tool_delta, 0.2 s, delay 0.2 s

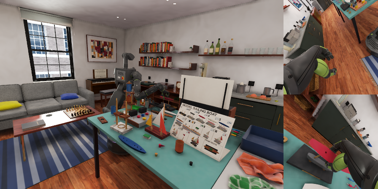R 330 486 1768, 17 99 -2, 73 -11 68, 26, tips 15 25 124, 23 67 125, 6 66 125, -10 43 56, -22 42 51. L -82 375 2651, 2 100 0, -80 1 60, 37, tips 15 -21 124, 24 -72 126, 7 -73 125, -10 -40 66, -21 -39 60. Base. Camera 1404, 1 24 97, 100 -3 0

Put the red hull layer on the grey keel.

R504496534500500500484t501506499i499495499m500497499r500500500l501499500 L500500500500500500499t500500500i500500500m500500500r500499500l499500499 B500500500
